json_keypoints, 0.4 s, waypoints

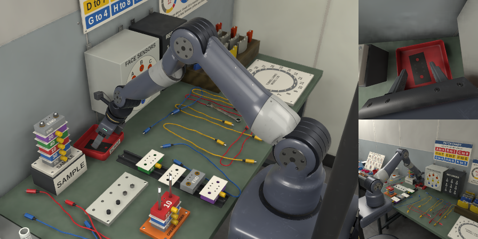R 712 10 42, 49 12 -86, 25 -97 0, 61. Base. Camera -93 826 943, 42 -69 -59, -85 -52 1
{"arm": {"points": [652.9, -5.1, 145.2, 701.6, 48.7, 41.4, 721.7, -29.5, 41.7]}, "base": [0.0, 0.0, 0.000]}

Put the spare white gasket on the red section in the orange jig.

{"arm": {"points": [596.1, -22.0, 192.4, 633.8, 44.2, 91.3, 672.9, -26.3, 91.9]}, "base": [0.0, -0.1, 0.000]}
